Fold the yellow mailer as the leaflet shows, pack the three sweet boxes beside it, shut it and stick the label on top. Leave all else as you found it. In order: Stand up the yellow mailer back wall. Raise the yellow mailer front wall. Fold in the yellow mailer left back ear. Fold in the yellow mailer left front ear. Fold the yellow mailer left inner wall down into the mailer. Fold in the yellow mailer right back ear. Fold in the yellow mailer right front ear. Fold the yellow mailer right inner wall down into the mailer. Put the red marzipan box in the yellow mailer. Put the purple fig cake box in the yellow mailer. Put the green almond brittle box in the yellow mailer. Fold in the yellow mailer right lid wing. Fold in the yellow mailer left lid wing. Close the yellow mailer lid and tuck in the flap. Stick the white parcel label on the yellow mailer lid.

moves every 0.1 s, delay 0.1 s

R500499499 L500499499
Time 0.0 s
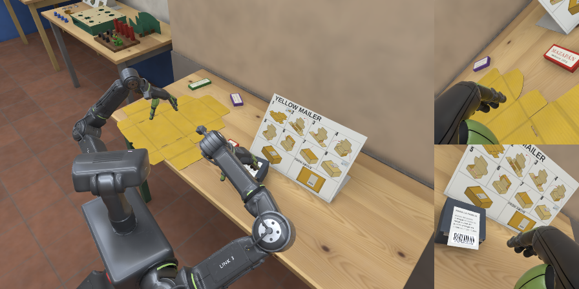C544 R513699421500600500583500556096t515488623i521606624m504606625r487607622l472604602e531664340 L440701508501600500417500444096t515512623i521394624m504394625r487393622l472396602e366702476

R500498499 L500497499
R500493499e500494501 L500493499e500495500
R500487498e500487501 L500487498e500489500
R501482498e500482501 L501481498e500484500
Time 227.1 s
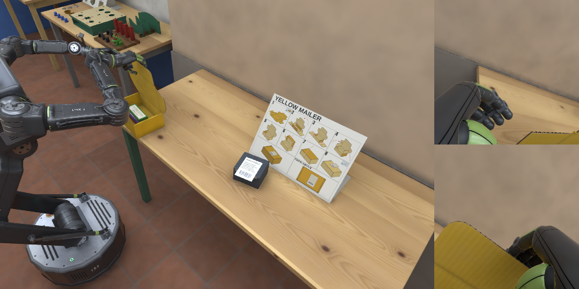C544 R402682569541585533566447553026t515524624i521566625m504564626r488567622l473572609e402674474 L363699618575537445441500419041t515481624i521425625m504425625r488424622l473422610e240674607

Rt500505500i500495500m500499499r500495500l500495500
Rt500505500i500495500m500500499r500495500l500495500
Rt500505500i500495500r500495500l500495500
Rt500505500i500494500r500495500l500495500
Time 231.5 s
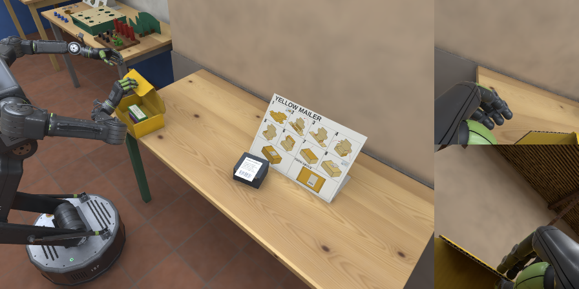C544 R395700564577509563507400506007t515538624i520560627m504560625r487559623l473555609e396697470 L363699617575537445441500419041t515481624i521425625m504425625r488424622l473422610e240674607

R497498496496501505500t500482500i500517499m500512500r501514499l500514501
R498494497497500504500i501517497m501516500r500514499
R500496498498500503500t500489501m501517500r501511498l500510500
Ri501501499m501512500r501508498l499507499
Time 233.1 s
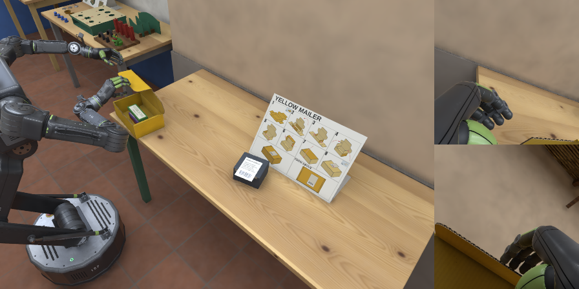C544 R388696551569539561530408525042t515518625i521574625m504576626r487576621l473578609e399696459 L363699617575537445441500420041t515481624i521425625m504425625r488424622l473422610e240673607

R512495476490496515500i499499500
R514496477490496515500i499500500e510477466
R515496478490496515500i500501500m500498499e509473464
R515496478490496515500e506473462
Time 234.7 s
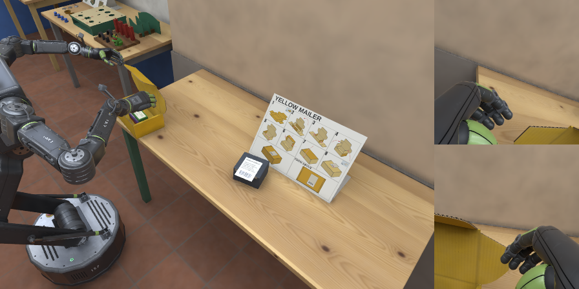C544 R417696518494575566581465547042t515518625i521575625m504575626r487576621l473578609e393667398 L363699617575537445441500419041t515481624i521425625m504425625r488424622l473422610e240674607

R525502493509500516500
R525502497508501515500
R523503500508501514500
R521502502508500513500
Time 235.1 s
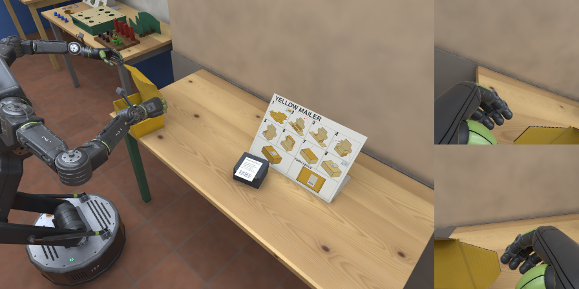C544 R428697516478562575588479543042t515518625i521575625m504575626r487576621l473578609e391666396 L363699617575538445441500419041t515481624i521425625m504425625r488424622l473422610e240674607

R520501504508500513500
R520500505508501513500
R521502506508501514500e507520514
R521502506509500515500
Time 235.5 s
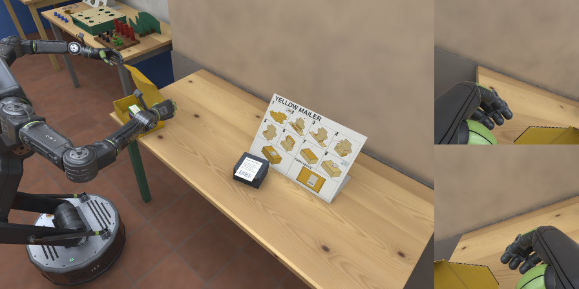C544 R437697518468547582591492541042t515518625i521575625m504575626r487576621l473578609e394668401 L363699617575537445441500419041t515481624i521425625m504425625r488424622l473422610e240674607

R513501503506500510500
R504498501
hold
hold
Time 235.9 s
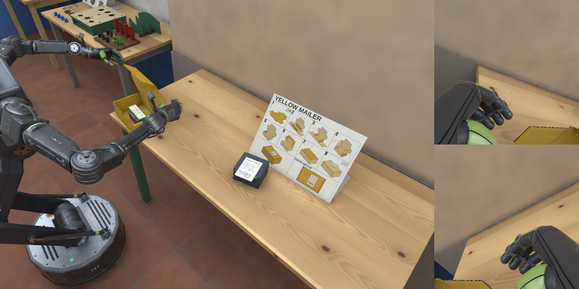C544 R442697520462537585592500540042t515518625i521575625m504575626r487576621l473578609e396675405 L363699617575538445441500419041t515481624i521425625m504425625r488424622l473422610e240674607

hold
hold
L500500500
R499499501 L499500501
R499499501
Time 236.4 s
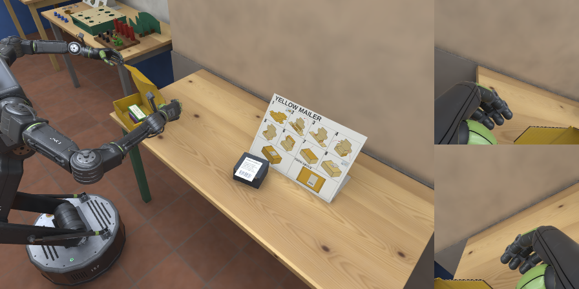C544 R442697520463537585592500540042t515518625i521575625m504575626r487576621l473578609e396675405 L364699617575537445441500419041t515481624i521425625m504425625r488424622l473422610e240674607

hold
hold
R497503511t500505500i500496500m500495500r500496500l500495500 L512503496t500496500i500504500m500504500r500505500l499502500
R495507524500501500500r500495500 L524507492l499503500
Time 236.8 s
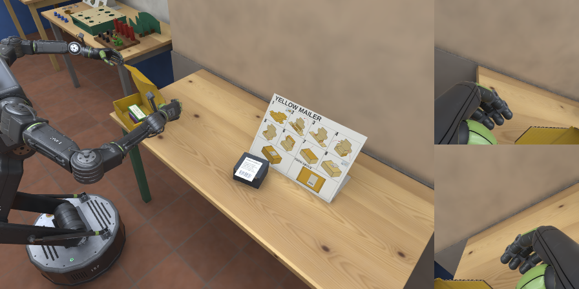C544 R441698522463537585592500540040t515519625i521574625m504574626r487575621l473577609e397675406 L365700617575537445441500420040t515481624i521426625m504426625r488425622l473423610e242674607

R495509529i500496500 L530509491500501500500t500496500m500505500
R495509528t501504499m500498499r500494500l500494500 L528509492i501500500m501500500r500504500l500506500e529497505
R494507522t500504500i500496500m500495500r500496500 L520507491t500493499i500503500m500501500r500504500l500506500e523492504
R493505515t500504500i500496500m500495500r500496500l500495500 L513505491t500497500i500504500m500505500r500505500e517489503
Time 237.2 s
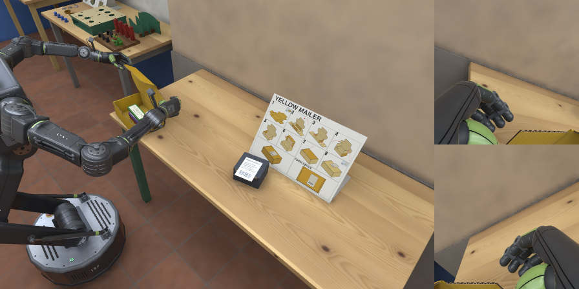C544 R440702533463537585592500540031t515524624i521571625m504570625r487569621l473571609e400676413 L377704614574537444440500420033t515477624i521429625m504429625r488430622l472427610e252674609

R492504512t500503500i500496500r500497500e503498506 L511505489t500497500m500505500l500504500e516493502
R493504512i500499500e506493512 L510504491t500498501i500504500m500505500e511510500
R496503508t500502500i500498500e505492509 L506503496501499500500e505512499
Rt500505499m500498499e503497505 Lt500496499
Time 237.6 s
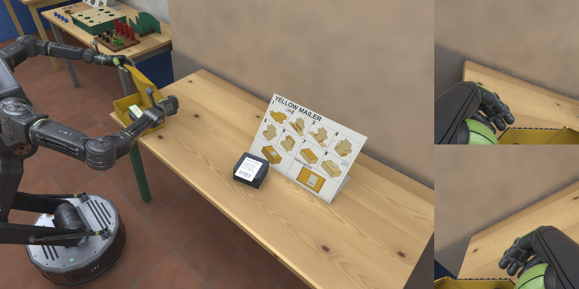C544 R437704539463537585592500540023t515528624i521567625m504565625r487565621l473567609e403674418 L382706609574537444439500421023t515472624i521434625m504434625r488435622l472432610e258673609

R498499500t501511497i500495499m500496499r500495500l500495500 L500498499500499500500t500499500
Rt501512497i500495499m500496499 Lt500495499i500501500m500501500r500505500l500505500
Rt501511497i500494498m500497499 Lt500499500i500502500m500503500r500504500
Rt501508497r500499500l500499500 Lt500497500i500504500m500505500r500505500l500506499
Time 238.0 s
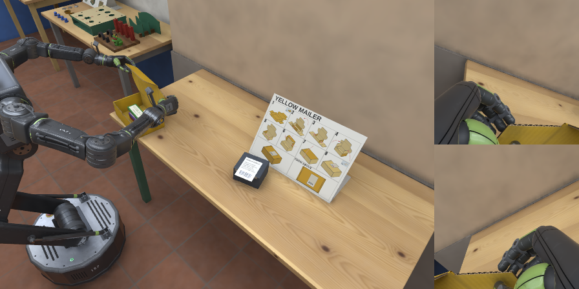C544 R437704539463537585592500540010t516537622i521562624m504562624r487561621l473563609e403673419 L382706610574538444440500420018t515469624i521435625m504436625r488437622l472435610e258676609

Rt501508498i500495499m500497499r500498500l500498500 Lr500505500l500507499
Rt500506498 Lt500498501i500504500m500505500r500505500
Rm500497500r500497500l500498500 Lt499497500i500504500m500499500r500506500l500505500
Rt500505498i500497499m500497500l500497500 Lt499497500i500504500r500501500l500504500
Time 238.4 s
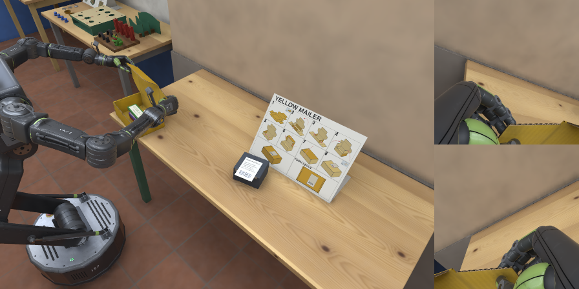C544 R437704539463537585592500540001t516542621i521557623m504559624r487560622l473561609e403673419 L382706610574538444440500420011t516467624i521440625m504441625r488443622l472443609e258676609

Rt500506498 Lt500495500i500504500l500504500
Rr501497499 Li500504500
Rt501507498l500499500 Lt500496500i500499500
Ri500497500m500497500l500499500 Lt500496500i500499500
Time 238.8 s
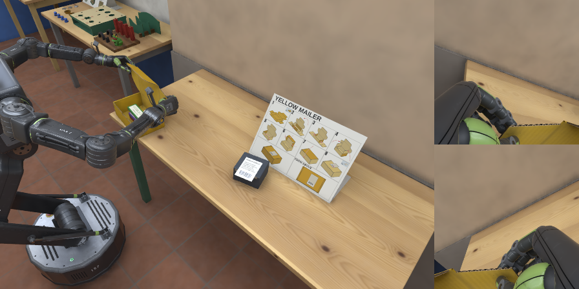C544 R437704539463537585592500540000t516542621i521556623m504558624r488559622l473558609e403673419 L382706610574538444440500420006t515462624i521443626m504438625r488443622l472447609e258676609

Lt500496500
Rt501507497i500496499m500497499l500499500 Lt500498499i500503499m500501499r500501499l500497500
R499499500t501509497m500496498r500498499l500498500 Lt501492497i500507498m500504499r500502499l500498500
Lt501486494i499510497m500505498
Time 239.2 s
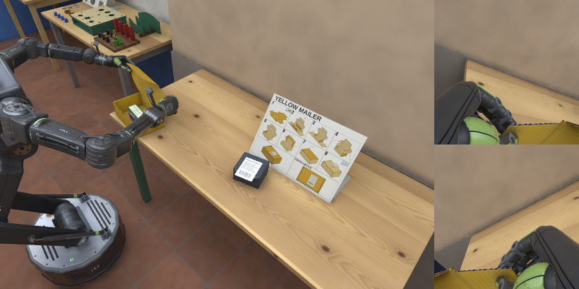C544 R437704539463537585592500540000t516542621i521556624m504557625r488559622l473557609e403673419 L382706610574538444440500420003t515459624i521442625m504439625r488443622l472446609e258676609

Ri499496499m500497499 Lt502485494i499510497m500505499
Lr500502499
Rm500496499
hold
Ri500495498 Li500510496
Rl500499500 Lt501487495
Rt501510496
Rm500496498
Re499505500
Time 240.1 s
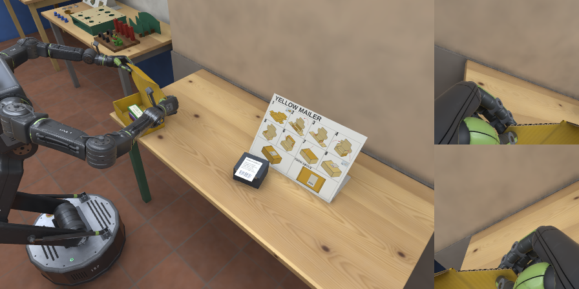C544 R437704539463537585592500540000t516542622i521556624m504557625r488559622l473555609e403673419 L382707610574538444440500420000t515457623i521444625m504442624r487444621l472445609e258676609

Rr500499500e498510500
Re498513501
Re497515500
Re497517502
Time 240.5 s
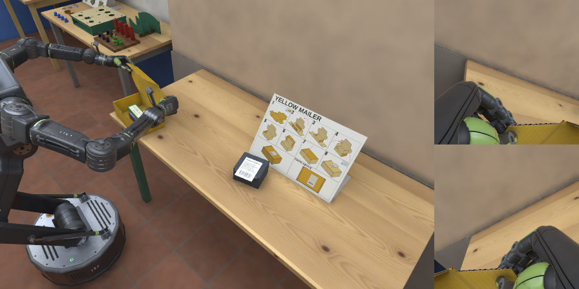C544 R437704539463537585592500540000t516542622i521556624m504557625r488559622l473555609e402676418 L382707610574538444440500420000t515457623i521444625m504442624r487444621l472445609e258676609

Re496517501
R499500501e496518503
Re495519503
Re494520503
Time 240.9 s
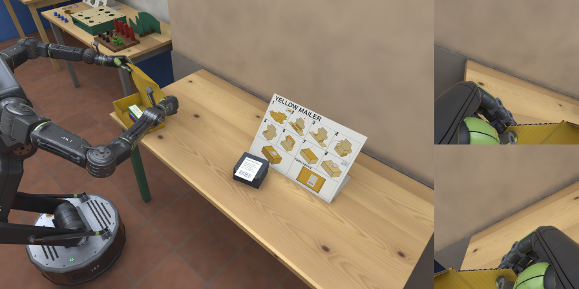C544 R437704539463537585592500540000t516542622i521556624m504557625r488559622l473555609e400686419 L382706610574538444440500420000t515457623i521444625m504442624r487444621l472445609e258676609

R498499500e494520504
Re493521505 L499499498
R497500499500503500500 L499499493500499500500
R494500498500506500500 L497498494500495500500
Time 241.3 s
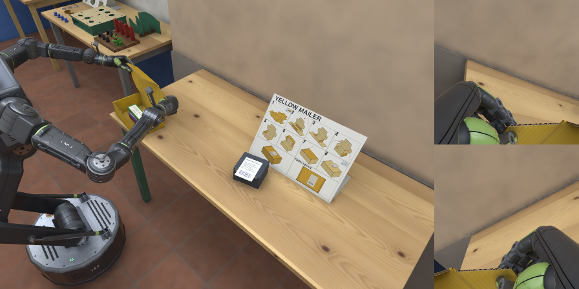C544 R437704539464537586592500539000t516543622i521556624m504557625r488559622l473555609e398692420 L382706609574538445440500420000t515457623i521444625m504442624r487444621l472445609e258676609

R492500497500507500500m501495498 L495498494500492499500
R491501497500508500500 L495498495500491499500
R489501497500510500500 L494498493500489499500
R487501497500512500500 L493498492500486499500
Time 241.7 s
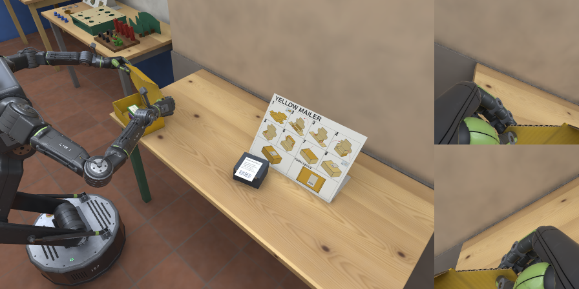C544 R435704537474537589596500528000t516543622i521556624m505557625r488559622l473555609e395695417 L380707607580538453449500414000t515457623i521444625m504442625r487444621l472445609e254688605

R486501497500514500500 L492497490500485498500t502487495m500503498r501501500
R486501497500515500500 L493497490500485498500
R485501498500514501500 L493498489499485499500
R485502499500514501500 L494498487499485499500
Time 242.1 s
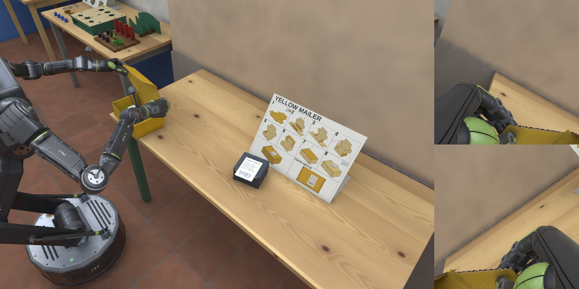C544 R431705535494538592600499507000t516543622i521556624m505557625r487561622l473555609e388707418 L377707604588538472469501405000t515457623i521444625m504441625r488442622l472445609e253702599

R482502499500513500500 L494499485499487498500
R479503500500512500500 L494500482499488498500
R478504501500511501500 L494501479499488499500t503488496m500506498r500504498e513520485
R478505501500510501500 L496501479499489499500
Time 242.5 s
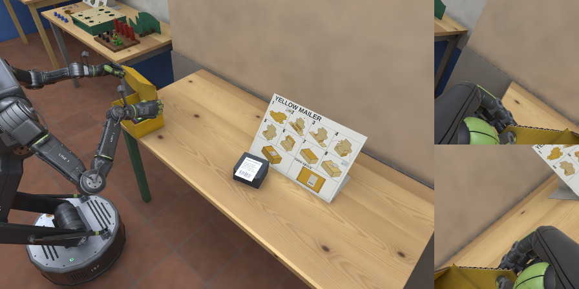C544 R425705534513537592599499487000t517543621i521556624m505557625r488559622l473555609e380718424 L374708599592538490489500401000t515456623i522444625m504441625r488441622l472445609e256712592

R480505504500511500500t501509497m500494497 L499501480499489499500
R482503508500511500500r500497499 L503501481499488499500t503488495r500502500
R483503510500511501500 L504500482500488500500
R483503510500511501500 L505500482500489500500
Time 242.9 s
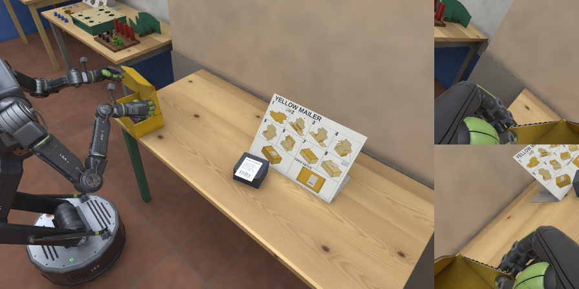C544 R418706535528537589595500470000t518543622i521557624m505556624r488557621l473555609e373727433 L374709592593537506506500400000t515457624i522444625m504442624r487444621l472445609e264720585

R484503511500511500500e486510531 L507499483499489499500
R485502513499510500500e488507532 L508499484499489500500
R486502515499510501500e487505533 L509498484500489500500
R485503513499509501500e487504530 L508500484500490500500
